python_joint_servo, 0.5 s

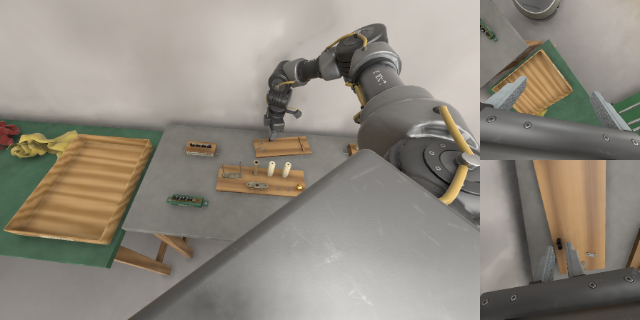R joints 86 52 -123 77 -54 6 55, 513 -498 47, 0 0 -100, -89 46 0, 19. L joints 143 38 -136 97 -78 38 137, 506 381 444, 0 0 -100, 0 100 0, 110. Torso joints 874. Head -35 55. Camera 110 -41 699, 47 -33 -82, -57 -82 0
right.servo_j([1.506, 0.903, -2.153, 1.345, -0.940, 0.097, 0.961])
right.gripper.move(0.019)
left.servo_j([2.492, 0.665, -2.367, 1.697, -1.358, 0.656, 2.387])
left.gripper.move(0.110)
torso.move(0.874)
head.move(-0.609, 0.959)

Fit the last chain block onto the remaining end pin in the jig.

right.servo_j([1.482, 0.895, -2.151, 1.323, -0.922, 0.098, 0.955])
